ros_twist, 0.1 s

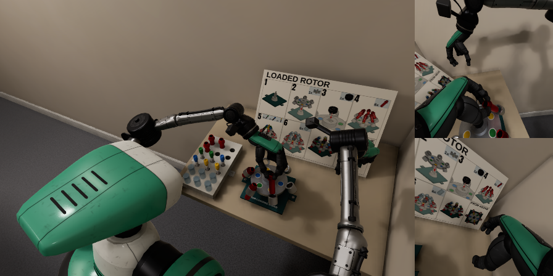R 647 -354 147, 0 -1 -100, 98 -20 0, 59, tips 15 10 124, 24 83 126, 6 84 125, -10 40 66, -21 39 59. L 521 -184 107, -39 -33 -86, -40 90 -16, 10, tips 15 -34 124, 24 -58 126, 6 -59 125, -10 -42 56, -22 -41 51. Base. Camera 85 -391 806, 47 49 -73, 62 -78 -12

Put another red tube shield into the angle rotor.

right_twist: {linear: {x: 0.000, y: 0.000, z: 0.000}, angular: {x: 0.00, y: 0.00, z: 0.00}}
right_gripper: {position: 0.059}
right_thumb: {thumb_x: 0.000, thumb_y: 0.000, thumb_z: 0.000}
right_index: {index_x: 0.000, index_y: 0.000, index_z: 0.000}
right_middle: {middle_x: 0.000, middle_y: 0.000, middle_z: 0.000}
right_ring: {ring_x: 0.000, ring_y: 0.000, ring_z: 0.000}
right_little: {little_x: 0.000, little_y: 0.000, little_z: 0.000}
left_twist: {linear: {x: -0.014, y: -0.013, z: -0.042}, angular: {x: 0.00, y: 0.00, z: 0.00}}
left_gripper: {position: 0.000}
left_thumb: {thumb_x: -0.014, thumb_y: -0.011, thumb_z: -0.007}
left_index: {index_x: -0.006, index_y: 0.011, index_z: -0.009}
left_middle: {middle_x: 0.000, middle_y: 0.000, middle_z: 0.000}
left_ring: {ring_x: -0.004, ring_y: -0.014, ring_z: -0.004}
left_little: {little_x: 0.000, little_y: 0.000, little_z: 0.000}
cmd_vel: {linear: {x: 0.000, y: 0.000}, angular: {z: 0.00}}
